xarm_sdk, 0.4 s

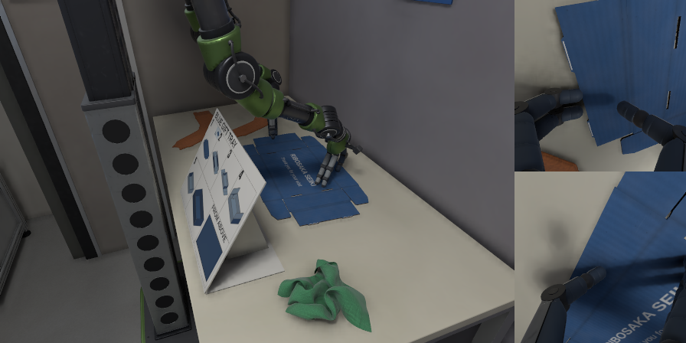R 529 -91 15, 13 8 -99, -86 -50 -15, 88, tips 0 -1 140, 12 102 129, -12 105 127. L 413 233 8, -4 -26 -97, -33 -91 26, 40, tips 0 29 129, 12 -29 131, -12 -28 131. Base. Camera -3 -937 625, 24 81 -53, 95 -30 -4
right.set_servo_cartesian([529.1, -90.9, 14.7, -171.5, 0.3, -59.8])
right.set_gripper_position(593)
right.move_thumb(0.0, -1.3, 140.5)
right.move_index(11.5, 102.3, 128.8)
right.move_middle(-11.5, 105.1, 126.7)
left.set_servo_cartesian([413.4, 233.5, 7.5, 165.1, -2.7, -19.3])
left.set_gripper_position(272)
left.move_thumb(0.0, 28.9, 129.4)
left.move_index(11.5, -29.0, 131.1)
left.move_middle(-11.5, -28.0, 130.7)
base.move(0.0, 0.0, 0.0)

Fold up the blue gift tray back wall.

right.set_servo_cartesian([527.2, -90.7, 9.9, -171.3, 0.4, -59.8])
right.set_gripper_position(624)
right.move_thumb(0.0, -8.3, 147.7)
right.move_index(11.5, 98.9, 132.6)
right.move_middle(-11.5, 107.0, 124.7)
left.set_servo_cartesian([411.7, 230.8, 9.8, 170.0, -19.9, -20.6])
left.set_gripper_position(260)
left.move_thumb(0.0, 28.4, 129.1)
left.move_index(11.5, -25.0, 130.3)
left.move_middle(-11.5, -28.0, 131.4)
base.move(-0.1, 0.0, 0.0)
